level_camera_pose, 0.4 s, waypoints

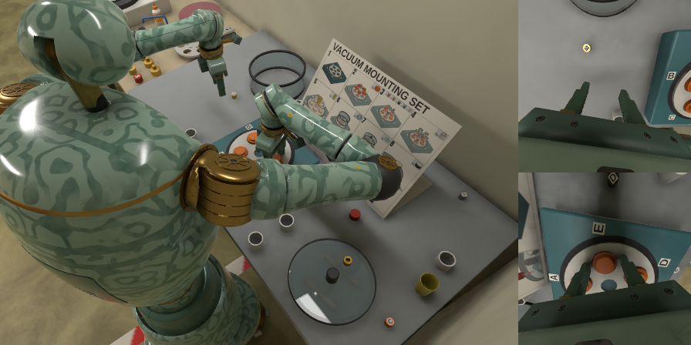R 1 773 604, 0 100 0, -55 0 -84, 54. L -169 727 867, 1 100 1, 35 0 -94, 54. Base. Camera 842, -5 81 58, 100 6 0
R500693401500600500445500416054 L458682467501600501535500406054 B500500500

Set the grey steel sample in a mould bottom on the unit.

R508686399499600501439500421054
